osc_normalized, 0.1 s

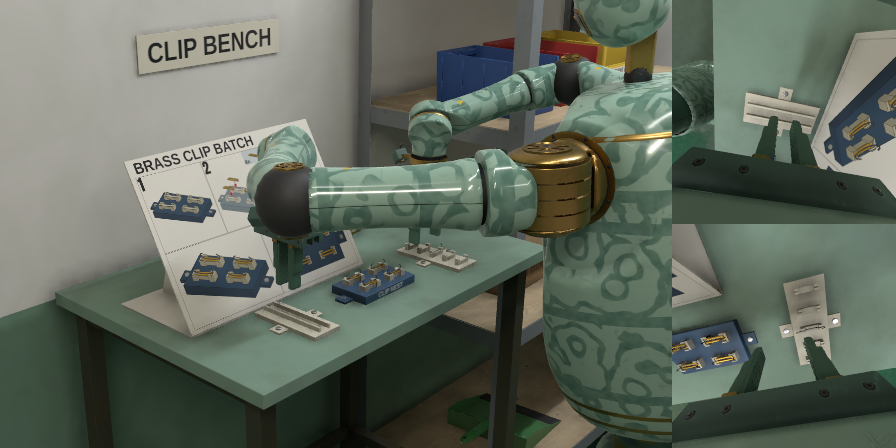R 529 -108 68, 1 1 -100, 2 -100 -1, 55. L 532 252 84, 1 0 -100, 100 1 1, 18. Base. Camera -453 1203 661, 64 -69 -33, -73 -68 0

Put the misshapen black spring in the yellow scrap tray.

[0.008, -0.066, -0.019, 0.000, 0.000, 0.000, -0.01, 0.000, 0.000, 0.000, 0.000, 0.000, 0.000, 0.67, 0.000, 0.000, 0.000]
